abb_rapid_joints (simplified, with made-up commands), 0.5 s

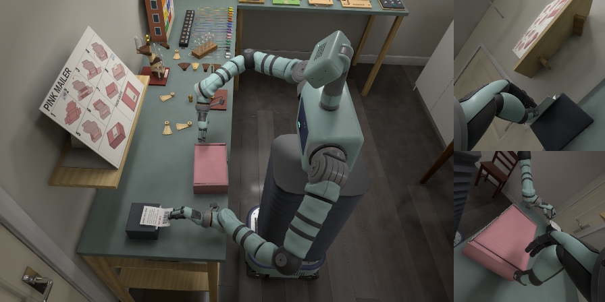R joints 63 56 -59 99 117 -67 -18, 470 -113 973, 0 1 -100, 11 99 1, 40, tips 13 13 104, 18 65 105, 3 66 105. L joints 26 53 -52 99 99 63 -79, 563 269 936, 88 2 -48, -48 -1 -88, 0, tips 13 -35 104, 17 -44 105, 3 -45 105. Torso joints 296. Base. Camera 365 836 2042, 0 -63 -78, -100 -3 2
T_ROB_R: MoveAbsJ [62.9,55.7,-58.9,99.2,117.1,-67.1,-17.7], v10, fine, tool0;
T_ROB_R: g_MoveTo 39.6;
T_ROB_R: Set_thumb [12.9,13.2,104.2];
T_ROB_R: Set_index [17.9,65.2,105.0];
T_ROB_R: Set_middle [3.3,65.8,104.9];
T_ROB_L: MoveAbsJ [26.1,52.6,-52.4,99.4,99.0,62.7,-78.8], v10, fine, tool0;
T_ROB_L: g_MoveTo 0.0;
T_ROB_L: Set_thumb [12.8,-35.4,103.7];
T_ROB_L: Set_index [17.4,-43.9,104.8];
T_ROB_L: Set_middle [3.4,-44.9,104.8];
Set_torso [295.5];
Set_base [0.0,0.0,0.0];

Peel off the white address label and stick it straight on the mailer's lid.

T_ROB_R: MoveAbsJ [62.9,55.5,-58.9,98.9,117.3,-67.2,-17.8], v10, fine, tool0;
T_ROB_R: g_MoveTo 39.8;
T_ROB_R: Set_thumb [13.1,13.0,104.2];
T_ROB_R: Set_index [17.8,65.7,104.7];
T_ROB_R: Set_middle [3.3,65.9,104.8];
T_ROB_L: MoveAbsJ [20.1,63.0,-48.4,124.8,112.8,71.7,-98.4], v300, fine, tool0;
T_ROB_L: Set_thumb [14.6,-45.9,99.7];
T_ROB_L: Set_index [16.8,-35.5,101.2];
T_ROB_L: Set_middle [3.9,-41.7,102.7];
Set_base [-0.1,-0.1,0.0];
